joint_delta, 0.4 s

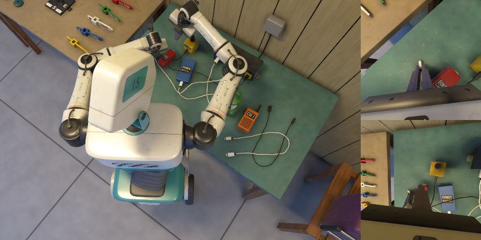R joints 90 27 -76 71 -93 86 81, 610 -113 925, 19 24 -95, -58 -76 -30, 0. L joints 83 4 -90 69 -117 86 87, 587 15 801, 32 13 -94, 36 -93 0, 8. Torso joints 277. Base. Camera -240 -192 2095, 33 4 -94, 4 -100 -3

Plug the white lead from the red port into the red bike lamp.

R456612571577609501398527 L524569533639515509521492 B500500500
